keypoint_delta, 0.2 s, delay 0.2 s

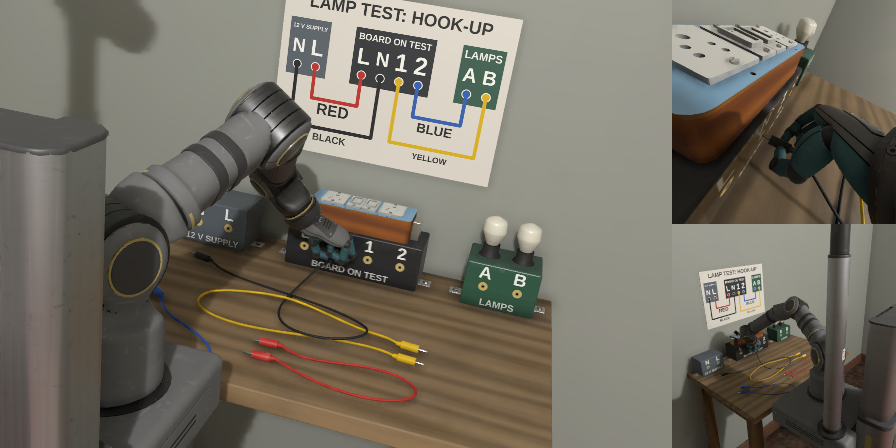R 70 562 1296, 8 91 41, 96 3 -27, 2, tips 14 28 90, 15 48 91, 5 38 53. Base. Camera 596, 5 35 93, 99 -13 0

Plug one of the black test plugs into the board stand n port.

R500500504505499498496499501t502510495i502490494m500500500 B500500500
